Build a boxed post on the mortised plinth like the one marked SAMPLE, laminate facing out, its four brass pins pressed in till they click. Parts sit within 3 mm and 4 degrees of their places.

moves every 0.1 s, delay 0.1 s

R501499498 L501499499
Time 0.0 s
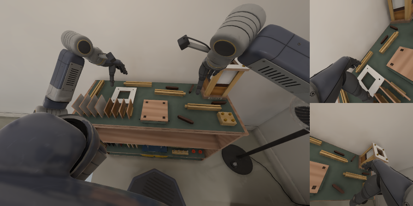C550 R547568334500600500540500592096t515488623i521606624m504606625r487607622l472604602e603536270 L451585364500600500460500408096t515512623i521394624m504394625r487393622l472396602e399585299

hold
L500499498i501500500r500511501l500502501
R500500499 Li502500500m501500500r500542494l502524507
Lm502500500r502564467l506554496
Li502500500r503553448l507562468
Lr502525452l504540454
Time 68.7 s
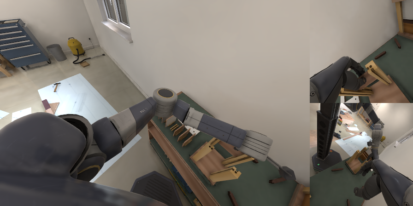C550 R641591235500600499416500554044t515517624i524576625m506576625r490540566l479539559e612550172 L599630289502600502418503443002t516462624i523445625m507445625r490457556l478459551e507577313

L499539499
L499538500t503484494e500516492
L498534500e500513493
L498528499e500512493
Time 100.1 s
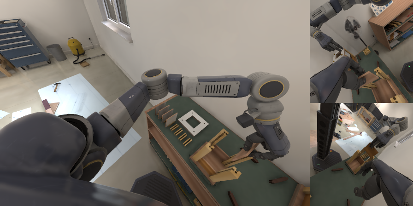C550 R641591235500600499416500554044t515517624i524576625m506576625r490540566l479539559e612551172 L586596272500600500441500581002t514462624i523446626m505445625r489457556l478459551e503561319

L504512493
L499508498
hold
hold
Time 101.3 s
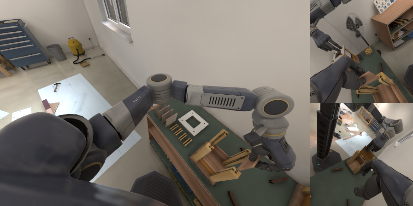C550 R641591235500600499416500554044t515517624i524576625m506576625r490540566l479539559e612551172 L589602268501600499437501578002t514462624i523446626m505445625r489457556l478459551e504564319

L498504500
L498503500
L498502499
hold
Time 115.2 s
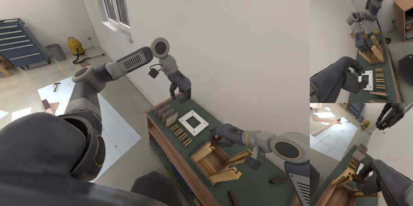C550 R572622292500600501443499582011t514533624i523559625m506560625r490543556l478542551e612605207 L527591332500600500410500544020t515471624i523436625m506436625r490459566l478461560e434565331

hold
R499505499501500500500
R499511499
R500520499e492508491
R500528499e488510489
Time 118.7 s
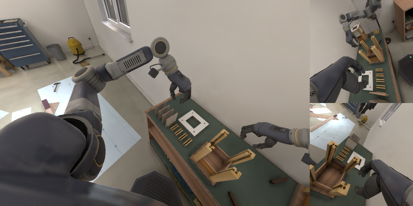C550 R610617291501600496448503585033t515522624i523571625m506571625r490540566l478539560e617597202 L527591332500600500410500544020t515471624i523436625m506436625r490459566l478461560e434564331

R537533477493508497500e494503488
R537533478493508496500e496502491
R537533478493508496500e497502493
R537532478493508497500e498501496
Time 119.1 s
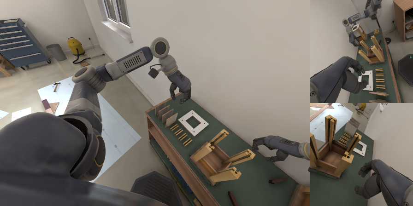C550 R628632281504599486458514590033t515522624i523571625m506571625r490540566l478539560e614598197 L527591332500600500410500544020t515471624i523436625m506436625r490459566l478461560e434565331

R537532477493508497500e499500499
R537533477493508497500e500500501
R538532478494507497500e502499504
R539531480494507497500e504498508
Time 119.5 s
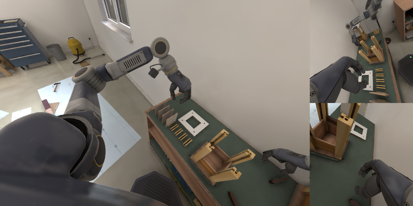C550 R645647271505597475471526592033t515522624i523571625m506571625r490540566l478539560e613599196 L527591332500600500410500544020t515471624i523436625m506436625r490459566l478461560e434565331

R540529481495506497500e507496513
R539528484496504497500
R531528488497503498500
R520528492498502498500
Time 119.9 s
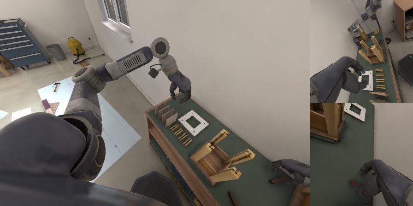C550 R665663262506594466481535592033t515522624i523571625m506571625r490540566l478539560e616597203 L527591332500600500410500544020t515471624i523436625m506436625r490459566l478461560e434565331

R510522496
R503515498
R499507499
hold
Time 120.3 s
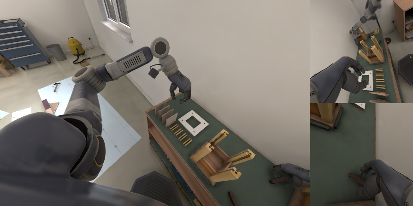C550 R670672260507593465482536592033t515522624i523571625m506571625r490540566l478539560e616599207 L527591331500600500410500544020t515471624i523436625m506436625r490459566l478461560e434565331

hold
hold
hold
Re504493499
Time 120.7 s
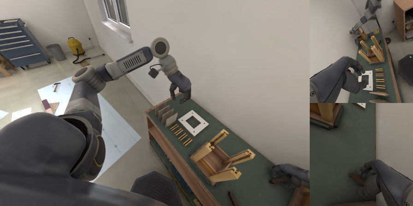C550 R670672260507593465482536592033t515522624i523571625m506571625r490540566l478539560e616599207 L527591332500600500410500544020t515471624i523436625m506436625r490459566l478461560e434565331

Re509485498
R499498500e511481498
Re511480499
Re510479500
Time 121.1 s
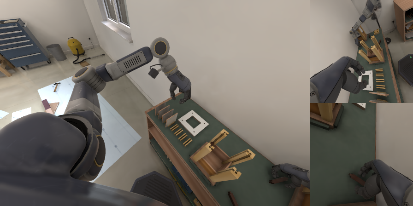C550 R670672260507593465482536592033t515522624i523571625m506571625r490540566l478539560e619594206 L527591332500600500410500544020t515471624i523436625m506436625r490459566l478461560e434565331

Re510479502
Re509479504
Re509479506
Re508480508
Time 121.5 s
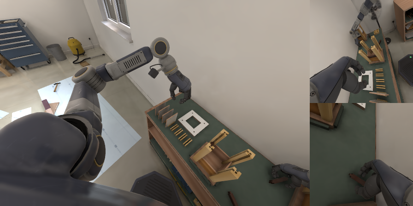C550 R670672260507593465482536592033t515522624i523571625m506571625r490540566l478539560e623584206 L527591332500600500410500544020t515471624i523436625m506436625r490459566l478461560e434565331

Re507481509
Re506482510
Re506482513
Re505483514
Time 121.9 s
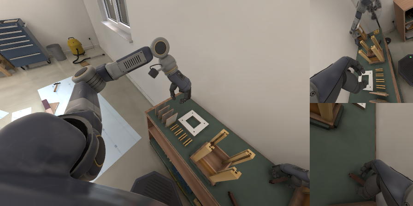C550 R670672260507593465482536592033t515522624i523571625m506571625r490540566l478539560e627573210 L527591332500600500410500544020t515471624i523436625m506436625r490459566l478461560e434565331

Re504484515
Re504486517
Re502490513
hold
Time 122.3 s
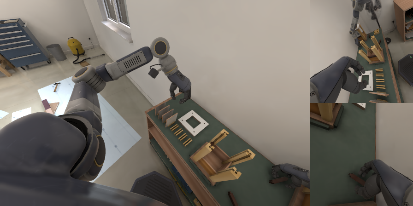C550 R670672260507593465482536592033t515522624i523571625m506571625r490540566l478539560e628567215 L527591332500600500410500544020t515471624i523436625m506436625r490459566l478461560e434565331

hold
R499500500
R498506500t500504500i501496500m500495500
R498512501
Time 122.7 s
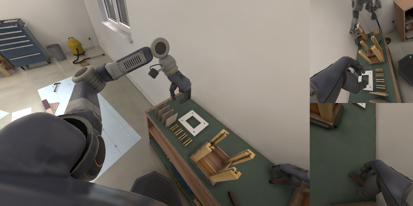C550 R670672260507593465482536592033t515522624i523571625m506571625r490540566l478539560e628567216 L527591331500600500410500544020t515471624i523436625m506436625r490459566l478461560e434565331

R498513501t500504500e498518502
R499510500t500503500i500496500m500495500e497516499
R499505498t500503500i500496500m500495500
Rt500503500i500496500
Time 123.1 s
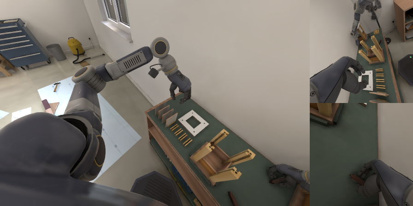C550 R670678261507593465482536592023t515527624i524566625m506565625r490540566l478539560e627573216 L527591331500600500410500544020t515471624i523436625m506436625r490459566l478461560e434565331

Rt500504500i500496500m500495500
Rt500504500i500496500m500495500
Rt500504500i500496500m500495500
Rt500499500i500496500m500501500
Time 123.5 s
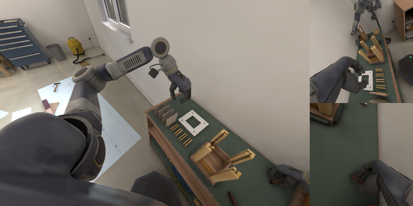C550 R670678260507593465482536592015t515530625i524561625m506560626r490540566l478539560e627573216 L527591332500600500410500544020t515471624i523436625m506436625r490459566l478461560e434565331

Ri500495500
Rt500506499i499499500m500496499
Rt501514497i499497499m500493498r500500498l501500498
R499498500t502520494i498495497m499490496r500500497
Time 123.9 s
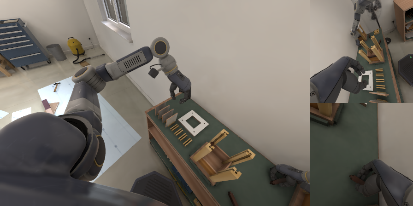C550 R670678260507593465482536592014t515530625i524559626m507559626r490540566l478539560e627573216 L527591332500600500410500544020t515471624i523436625m506436625r490459566l478461560e434565331

R499493500t502519494i498493497l501500497
R498486500i498491497m499489496r500500497l501500497e500495491
R493476499500497500500t501516495m500489495r500500497e501489484
R485467498500493501500i499490497l501500498e500484477
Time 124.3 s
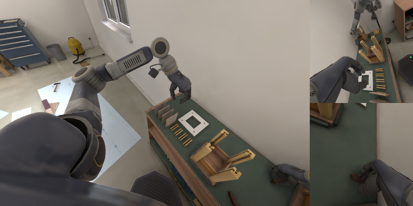C550 R668672260507593465480536591011t516533624i523559625m506558626r490540562l479539556e627570212 L527591331500600500410500544020t515471624i523436625m506436625r490459566l478461560e433565331

R475461497501488501500r500500497l500500498e498478471
R465459497501484501500e497473472
R461458498500481501500r500501497l500500498e496469479
R461457499500480501500e495468484
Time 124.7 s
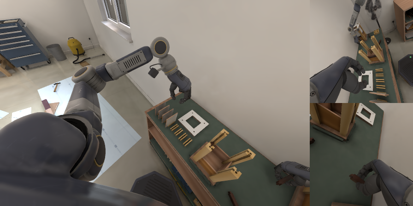C550 R657656260513594468463535586011t515532624i524559625m507558626r490540559l479539554e627561202 L527591332500600500410500544020t515471624i523436625m506436625r490459566l478461560e434564331

R462457502501479501500i499492497r500501498l500501498e495469490
R461458505500477502500e495473495
R462458510500476502500e496475501
R462459513500475502500i498492497r499501499l500501499e497478505
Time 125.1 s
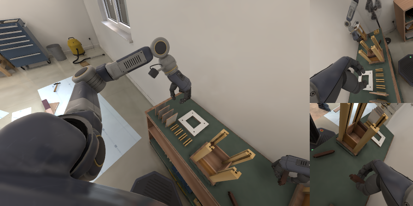C550 R641638261522594474436534569011t515532624i524559625m507558626r490541557l479540552e624547196 L527591332500600500410500544020t515471624i523436625m506436625r490459566l478461560e434565331

R463459516500474502500e500489508
R464459518500473502500e503502508
R463461518501472502500r500501499l500501499e504504511
R461464516501472502500e505504515
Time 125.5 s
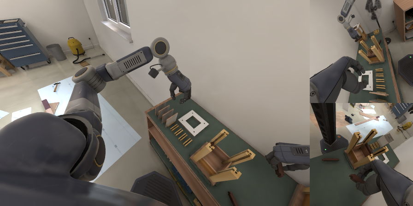C550 R623618270529595487411532532011t515532624i524559625m507558626r490542556l478541551e624541198 L527591332500600500410500544020t515471624i523436625m506436625r490459566l478461560e434565331

R457470512500471502500e506506517
R453477507500470502500e507511519
R449486502500470502500e507513520
R447493498500471502500e505507523
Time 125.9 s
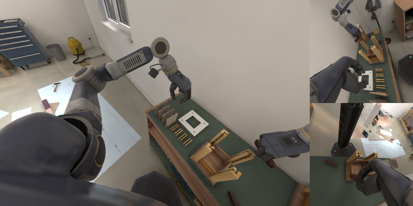C550 R606608274530595500405530495011t515532624i524559625m507558626r490543556l478542550e626544203 L527591332500600500410500544020t515471624i523436625m506436625r490459566l478461560e434565331

R445499494500472502500e504504525
R446502492501472502500e503504528
R454506492501476502500e503505526
R464510493500482502500e502507525
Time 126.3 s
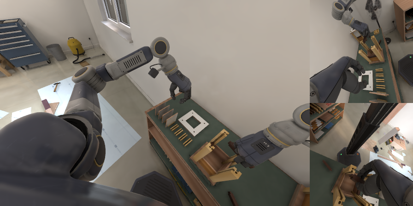C550 R580608271524596514417528451011t515532624i524559625m507558626r490543556l478542550e628547216 L527591332500600500410500544020t515471624i523436625m506436625r490459566l478461560e434565331

R479513496500490501500e501507518
R492513498500496501500
R498507498
hold
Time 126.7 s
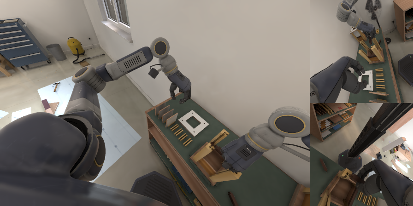C550 R575613270522596516422527443011t515532624i524559625m507558626r490543556l478542550e628549221 L527591332500600500410500544020t515471624i523436625m506436625r490459566l478461560e434565331

hold
hold
R499500500499500501500
R499501500498499503500
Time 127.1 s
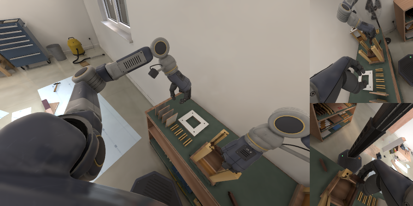C550 R575614270521597515422526443011t515532624i524559625m507558626r490543556l478542550e628550221 L527591332500600500410500544020t515471624i523436625m506436625r490459566l478461560e434565331

R499501500496499506500
R499502500495499507500
R499502500496499505500
R499501500497499504500t500516495m498489494
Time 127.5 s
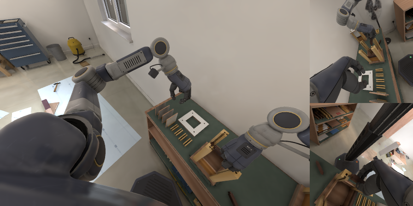C550 R574615270512599509421515441011t515532624i524559625m507558626r490543556l478542550e628553222 L527591332500600500410500544020t515471624i523436625m506436625r490459566l478461560e434565331

hold
hold
hold
R499501498
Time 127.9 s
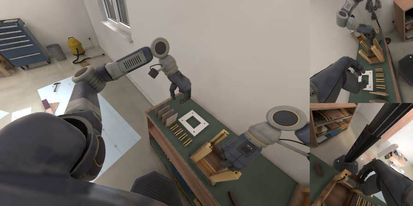C550 R574615271510599508421513440011t515532624i523559625m505558625r490543556l478542550e629554223 L527591331500600500410500544020t515471624i523436625m506436625r490459566l478461560e434565331

R500503498500499499500
R500504498500498500500
R499504499
R499504499
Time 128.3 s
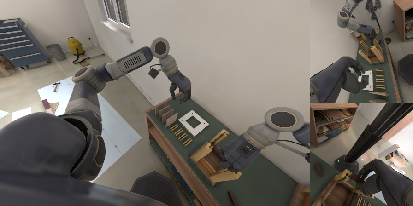C550 R574616270510599508422513439011t515532624i523559625m505558625r490543556l478542550e629555223 L527591331500600500410500544020t515471624i523436625m506436625r490459566l478461560e434565331

R500504499
R500503499
R499503499
Re500496501
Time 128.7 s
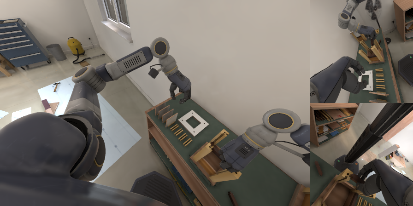C550 R574618270510599508422513439011t515532624i523559625m505558625r490543556l478542550e629556223 L527591332500600500410500544020t515471624i523436625m506436625r490459566l478461560e434565331

hold
hold
hold
hold
R500506499500500499500t499516495m500490495
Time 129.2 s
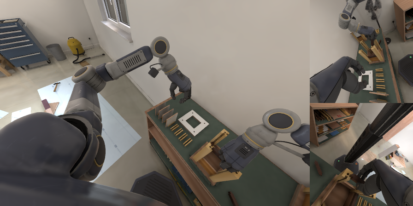C550 R574618270510599508422513439011t515532624i523559625m505558625r490543556l478542550e629555223 L527591332500600500410500544020t515471624i523436625m506436625r490459566l478461560e434564331

R500513499
R499521499
R499529499501499500500
R499534499e499516505
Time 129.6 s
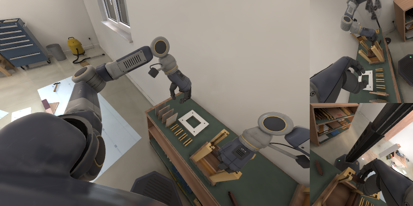C550 R574623270511599508422513439011t514532624i523559625m505558625r490543556l478542550e629558223 L527591332500600500410500544020t515471624i523436625m506436625r490459566l478461560e434564331

R499535499
R499535499
R499534499
R500528499
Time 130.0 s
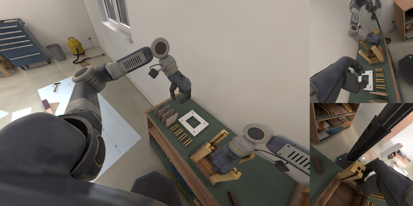C550 R574640270511599508423514438011t514532624i523559625m505558625r490543556l478542550e628567225 L527591331500600500410500544020t515471624i523436625m506436625r490459566l478461560e434565331

R500520499e498509504
R499513499e499504504
R499508499
hold
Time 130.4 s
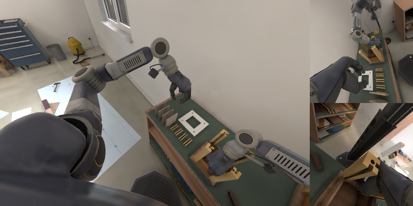C550 R574650270511599508423514438011t514532624i523559625m506558625r490543556l478542550e627572226 L527591331500600500410500544020t515471624i523436625m506436625r490459566l478461560e434565331

hold
hold
Rt500508498i500496499m500495498
R500498499t501500500i500499500m500499500
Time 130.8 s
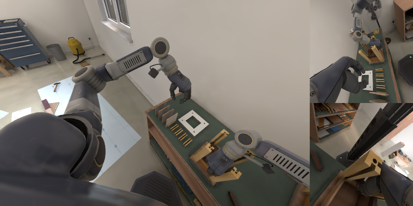C550 R574651270511599509423514438011t514532624i523558625m506558625r490543556l478542550e627572226 L527591332500600500410500544020t515471624i523436625m506436625r490459566l478461560e434565331

R499493499t500499500i500502500m500502500
R499485499t500498500i500503500m500503500
R499471499t499497500i500504500m500504500
R500458499t500494500i500507500m500508500r500499502l500499501e503477497
